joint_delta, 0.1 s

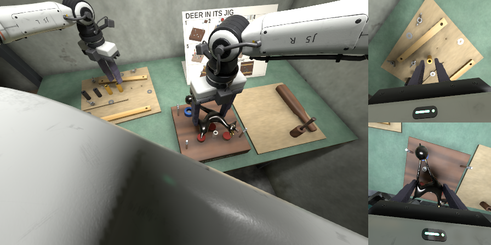R joints 108 -3 -114 87 -69 67 38, 406 64 134, 0 -1 -100, 69 -72 0, 89. L joints 86 73 -97 80 -89 79 10, 452 516 84, 0 0 -100, 6 -100 0, 34. Torso joints 368. Base. Head 25 59. Camera 131 29 541, 46 22 -86, 42 -91 0

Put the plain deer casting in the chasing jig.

R479494485499482479508490 L500501500501500500500500 B500500500
